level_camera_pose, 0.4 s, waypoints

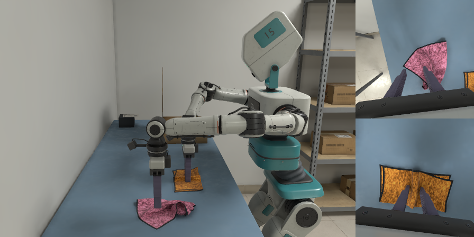R 47 597 1321, 0 100 0, -5 0 100, 34. L -66 528 982, 0 100 0, -5 0 100, 55. Base. Camera 611, 0 24 97, 100 0 0
R512649580500600500495500600034 L483632496500600500495500600055 B500500500

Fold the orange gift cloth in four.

R512650580500600500495500600021
